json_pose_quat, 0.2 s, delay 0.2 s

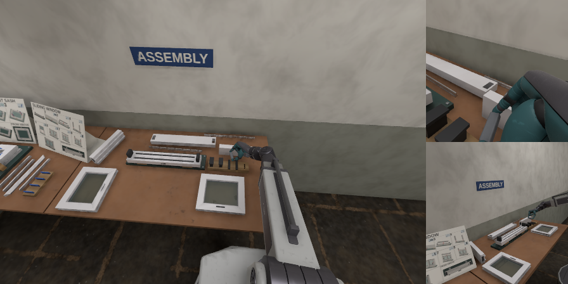R 635 119 109, 0 58 -81, 95 25 18, 21, tips 16 13 123, 15 67 123, 7 33 70, -7 29 64, -17 31 56. Base. Head 5 48. Camera 32 178 873, 67 6 -74, 9 -100 0
{"arm": {"position": [0.635, 0.119, 0.109], "rotation": [0.179, -0.559, -0.771, -0.246], "gripper": 0.021, "thumb": [0.016, 0.013, 0.123], "index": [0.015, 0.067, 0.123], "middle": [0.007, 0.033, 0.070], "ring": [-0.007, 0.029, 0.064], "little": [-0.017, 0.031, 0.056]}, "base": [0.000, 0.000, 0.000], "head": [0.085, 0.838]}

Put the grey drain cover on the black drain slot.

{"arm": {"position": [0.636, 0.194, 0.135], "rotation": [0.086, -0.481, -0.845, -0.218], "gripper": 0.006, "thumb": [0.017, 0.039, 0.116], "index": [0.019, 0.040, 0.115], "middle": [0.007, 0.032, 0.070], "ring": [-0.008, 0.029, 0.063], "little": [-0.017, 0.031, 0.057]}}
